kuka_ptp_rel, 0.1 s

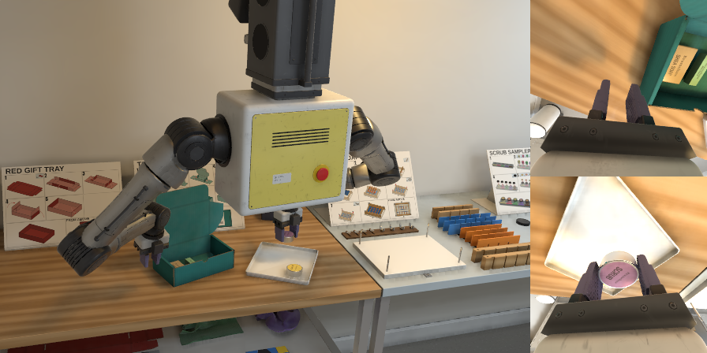R joints 38 51 -77 108 50 -74 48, 381 -252 99, 0 0 -100, 20 -98 0, 54. L joints 9 45 -46 117 26 -83 63, 362 252 108, 20 5 -98, 20 -98 -1, 28. Torso joints 747. Base. Camera -1192 662 985, 83 -43 -34, -44 -90 5

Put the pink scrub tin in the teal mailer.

R: PTP_REL {A1 0.88, A2 -3.44, A3 0.16, A4 -1.57, A5 -0.17, A6 -1.85, A7 0.97}
R: GRIP(44.3)
